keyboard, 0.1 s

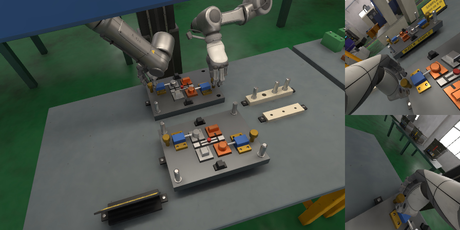R -164 566 702, 1 100 1, -74 0 68, 34, tips 14 25 134, 25 75 135, 6 75 135, -11 44 71. L 112 565 696, -1 100 1, -26 -1 97, 34, tips 14 -26 134, 26 -76 136, 7 -75 136, -11 -44 71. Base. Camera 643, -8 74 67, 99 11 0

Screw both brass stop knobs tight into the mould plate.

R> r1 w1 q10 x1 L> r1 q10 x1
